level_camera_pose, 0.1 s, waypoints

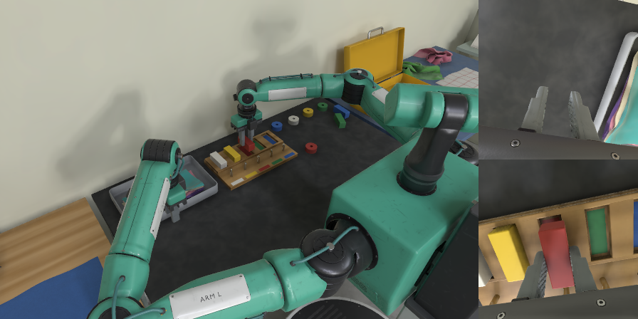R 26 828 1067, 0 100 0, 82 0 57, 28. L -182 733 624, 0 100 1, -60 -1 80, 26. Base. Camera 1748, 0 65 76, 100 0 0
R507707517500600500582500557028 L455683406500600501440499580026 B500500500

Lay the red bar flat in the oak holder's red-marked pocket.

R506708516500600500582500557022
